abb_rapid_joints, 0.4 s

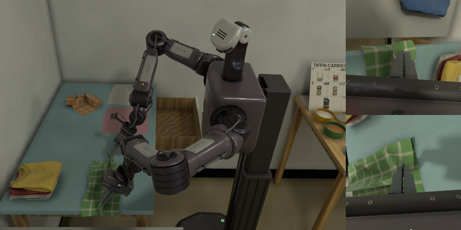R joints 108 24 -128 112 -35 -27 3, 523 -14 931, 55 27 -79, -11 -91 -39, 2. L joints 106 51 -124 121 -60 -38 68, 508 243 930, 56 16 -81, 82 3 57, 2. Torso joints 747. Base. Camera 282 1024 1868, -2 -82 -57, -100 -1 4
T_ROB_R: MoveAbsJ [108.0,23.7,-127.6,112.4,-34.7,-27.4,3.0], vmax, fine, tool0;
T_ROB_R: g_MoveTo 1.8;
T_ROB_L: MoveAbsJ [105.9,51.4,-124.4,120.8,-60.2,-37.7,68.4], vmax, fine, tool0;
T_ROB_L: g_MoveTo 1.7;
Set_torso [747.4];
Set_base [0.0,0.0,0.0];

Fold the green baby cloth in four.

T_ROB_R: MoveAbsJ [97.9,27.6,-127.9,117.2,-26.6,-45.5,-8.1], vmax, fine, tool0;
T_ROB_R: g_MoveTo 0.0;
T_ROB_L: MoveAbsJ [96.5,56.1,-126.2,126.4,-48.9,-56.6,62.4], vmax, fine, tool0;
T_ROB_L: g_MoveTo 3.0;
Set_base [-0.1,0.1,0.0];
